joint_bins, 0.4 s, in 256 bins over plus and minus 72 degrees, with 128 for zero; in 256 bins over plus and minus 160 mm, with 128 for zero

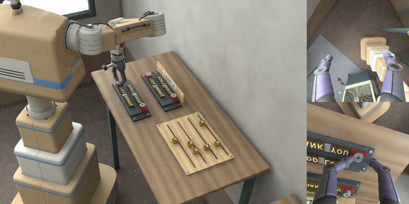R joints 83 42 -109 121 -72 -17 114, 290 -271 39, 0 0 -100, 60 80 0, 17, tips 0 -17 145, 0 17 146. L joints 136 41 -122 118 -74 29 -109, 347 298 276, 0 0 -100, 0 -100 0, 126, tips 0 75 146, 0 -74 147. Torso joints 546. Base. Camera -1051 -837 1239, 70 21 -68, 28 -96 0

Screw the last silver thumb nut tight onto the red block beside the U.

128 128 128 128 128 128 128 54 128 109 135 128 153 139 128 128 128 128 128 128 128 255 128 128 128 128 128 128 128 128 128 128
